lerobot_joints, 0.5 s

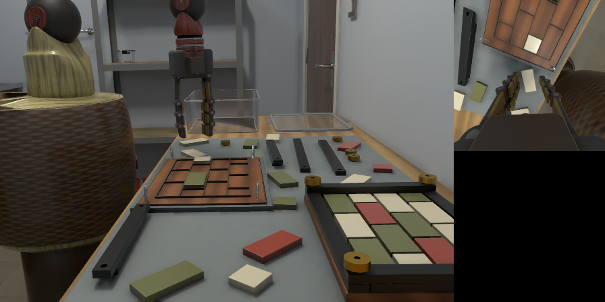R joints 32 -3 37 123 -1 22 53, 331 -186 88, 0 -1 -100, -99 -11 0, 48. Torso joints 255. Camera 140 -1132 268, 26 93 -24, 96 -28 -3
{"j1.pos": 31.5, "j2.pos": -2.7, "j3.pos": 37.0, "j4.pos": 122.9, "j5.pos": -1.2, "j6.pos": 22.1, "j7.pos": 53.2, "grip.pos": 36, "t1.pos": 255.5}

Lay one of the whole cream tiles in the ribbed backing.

{"j1.pos": 28.7, "j2.pos": -1.1, "j3.pos": 39.8, "j4.pos": 123.3, "j5.pos": 0.6, "j6.pos": 17.3, "j7.pos": 46.4, "grip.pos": 36, "t1.pos": 255.5}
